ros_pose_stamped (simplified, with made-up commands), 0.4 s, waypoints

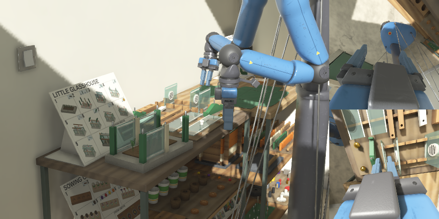R 285 -589 150, 16 30 -94, 91 -42 2, 20. L 211 251 216, 0 0 -100, 0 -100 0, 94. Base. Camera 301 1918 734, 7 -96 -28, -100 -7 1
right_pose: {position: {x: 0.2848, y: -0.5889, z: 0.1503}, orientation: {x: -0.830, y: -0.531, z: -0.152, w: 0.085}}
right_gripper: {position: 0.0200}
left_pose: {position: {x: 0.2114, y: 0.2508, z: 0.2164}, orientation: {x: 1.000, y: -0.001, z: 0.000, w: 0.000}}
left_gripper: {position: 0.0940}
base: {forward: 0.0000, left: 0.0000, turn_left: 0.000}

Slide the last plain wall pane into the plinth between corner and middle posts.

right_pose: {position: {x: 0.2851, y: -0.5896, z: 0.1132}, orientation: {x: -0.827, y: -0.535, z: -0.155, w: 0.083}}
left_pose: {position: {x: 0.2114, y: 0.2512, z: 0.2163}, orientation: {x: 1.000, y: -0.001, z: 0.000, w: 0.000}}
base: {forward: -0.0002, left: 0.0001, turn_left: 0.000}
